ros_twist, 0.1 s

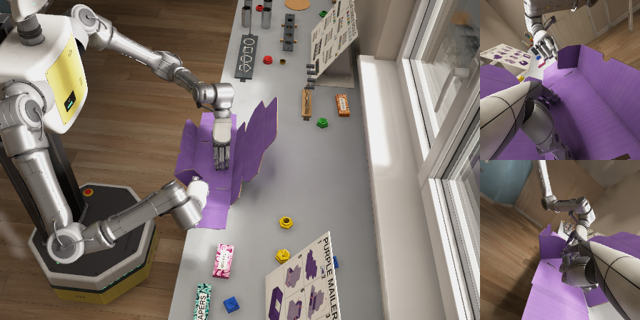R 562 -193 814, 2 34 -94, 6 94 34, 0, tips 27 86 102, 31 118 130, 5 43 71, -11 41 64. L 603 37 797, 1 -2 -100, -15 99 -2, 104, tips 9 10 133, 25 -113 135, 7 -113 135, -11 -113 131. Base. Camera 785 -1111 2056, -6 67 -74, 99 11 2

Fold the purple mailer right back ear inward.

right_twist: {linear: {x: 0.067, y: -0.164, z: 0.026}, angular: {x: -0.12, y: 0.03, z: -0.32}}
right_gripper: {position: 0.000}
right_thumb: {thumb_x: 0.000, thumb_y: 0.000, thumb_z: 0.000}
right_index: {index_x: 0.000, index_y: 0.000, index_z: 0.000}
right_middle: {middle_x: 0.000, middle_y: 0.000, middle_z: 0.000}
right_ring: {ring_x: 0.000, ring_y: 0.000, ring_z: 0.000}
left_twist: {linear: {x: -0.003, y: -0.003, z: 0.002}, angular: {x: 0.00, y: 0.00, z: 0.00}}
left_gripper: {position: 0.104}
left_thumb: {thumb_x: 0.000, thumb_y: 0.000, thumb_z: 0.000}
left_index: {index_x: 0.000, index_y: 0.000, index_z: 0.000}
left_middle: {middle_x: 0.008, middle_y: 0.011, middle_z: 0.005}
left_ring: {ring_x: 0.000, ring_y: 0.000, ring_z: 0.000}
cmd_vel: {linear: {x: 0.000, y: 0.000}, angular: {z: 0.00}}
